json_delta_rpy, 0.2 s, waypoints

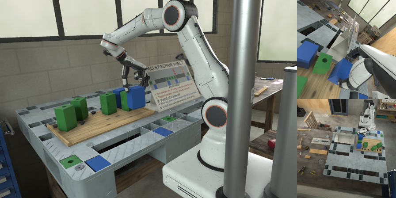R 643 -73 1146, 0 0 -100, -10 -100 0, 82, tips 22 15 177, 34 118 178, 9 119 178, -14 57 84, -30 58 76. Base. Camera -250 589 1396, 73 -62 -28, -66 -75 -6

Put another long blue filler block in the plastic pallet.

{"arm": {"position": {"x": -32.2, "y": -2.7, "z": 6.3}, "rotation": {"roll": 0.0, "pitch": 0.0, "yaw": -8.0}, "grip": 0.49, "thumb": {"thumb_x": 1.0, "thumb_y": 28.0, "thumb_z": -3.0}, "index": {"index_x": -1.0, "index_y": -15.0, "index_z": -1.0}, "middle": {"middle_x": 0.0, "middle_y": -13.0, "middle_z": -2.0}, "ring": {"ring_x": -1.0, "ring_y": 0.8, "ring_z": -2.7}, "little": {"little_x": 0.0, "little_y": 1.0, "little_z": -3.0}}, "base": {"forward": 0.0, "left": 0.2, "turn_left": 0.0}}
